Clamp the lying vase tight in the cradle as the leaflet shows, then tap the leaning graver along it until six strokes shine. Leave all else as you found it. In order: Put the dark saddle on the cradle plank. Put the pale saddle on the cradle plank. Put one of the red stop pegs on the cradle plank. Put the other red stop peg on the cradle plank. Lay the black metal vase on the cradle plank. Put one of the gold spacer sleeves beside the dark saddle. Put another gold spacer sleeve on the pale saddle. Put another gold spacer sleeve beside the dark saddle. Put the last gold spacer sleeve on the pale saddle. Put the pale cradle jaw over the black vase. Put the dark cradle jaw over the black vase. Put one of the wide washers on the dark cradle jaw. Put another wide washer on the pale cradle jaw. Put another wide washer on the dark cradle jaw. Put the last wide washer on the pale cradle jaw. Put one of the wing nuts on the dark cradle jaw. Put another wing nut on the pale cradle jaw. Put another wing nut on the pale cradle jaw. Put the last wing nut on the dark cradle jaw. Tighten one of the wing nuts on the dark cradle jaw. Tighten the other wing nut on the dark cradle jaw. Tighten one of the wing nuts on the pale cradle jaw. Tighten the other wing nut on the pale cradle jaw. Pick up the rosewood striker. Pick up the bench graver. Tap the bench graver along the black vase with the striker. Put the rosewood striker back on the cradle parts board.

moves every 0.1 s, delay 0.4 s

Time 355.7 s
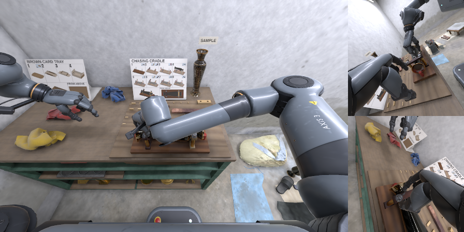C547 R467606323500600499434500575017t516523624i526570625m506544575r487541566e574547309 L406591332524597505405524478042t517494624i527414625m506456575r487460566e376529244 E500547

R545500518502497502500e541497473 L548507513499480503500t500501500i500503500m500500501r500500501
R541501516501497501500 L543507511500481502500t500501500i500501500m500500501r500500501
R539500515501497501500 L541506509500482502500t500498500i500504500m500500501r500500501
R538500514502497501500 L542505508500483502500t499500500i500501500
R541500514502497501500 L545505508500482502500t500496499i500505499m500500499r500500499
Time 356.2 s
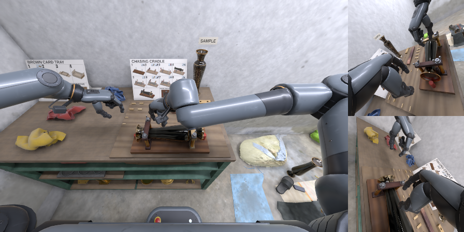C547 R486596331496600503430496571020t517521624i526572625m506544575r487541566e593541300 L435593341514599508421516440022t517480623i526427625m506456574r487460565e376529244 E500547

R546500513501497502500 L549506508499480502500t500499500i500499500m500499500r500500501
R550500512501496502500 L551507507498478501500m500500501r500500501
R552500510502495502500 L553506506498477500500m500500501
R554500507502494502500 L555506504498476501500e538536561
R554500502501492502500 L555507501498477501500e546529558
